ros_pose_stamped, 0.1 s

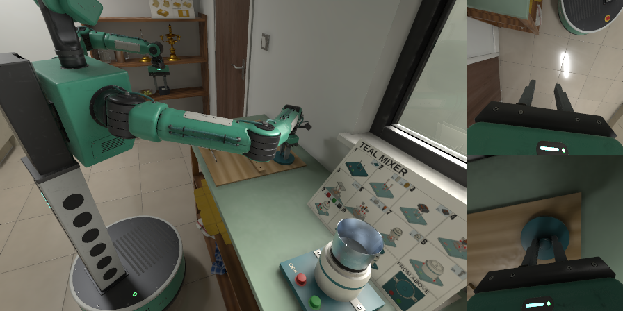R 649 -494 32, 0 0 -100, -48 -88 0, 28. L 547 302 190, 0 1 -100, -88 48 0, 40. Base. Camera -205 -896 647, 63 53 -57, 65 -76 3
right_pose: {position: {x: 0.6493, y: -0.4939, z: 0.0321}, orientation: {x: -0.969, y: 0.246, z: 0.001, w: 0.001}}
right_gripper: {position: 0.0283}
left_pose: {position: {x: 0.5471, y: 0.3016, z: 0.1900}, orientation: {x: -0.510, y: 0.860, z: 0.004, w: 0.002}}
left_gripper: {position: 0.0400}
base: {forward: 0.0000, left: 0.0000, turn_left: 0.000}

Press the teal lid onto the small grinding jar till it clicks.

right_pose: {position: {x: 0.6494, y: -0.4939, z: 0.0325}, orientation: {x: -0.969, y: 0.246, z: 0.001, w: 0.001}}
right_gripper: {position: 0.0155}
left_pose: {position: {x: 0.5471, y: 0.3017, z: 0.1900}, orientation: {x: -0.510, y: 0.860, z: 0.004, w: 0.002}}
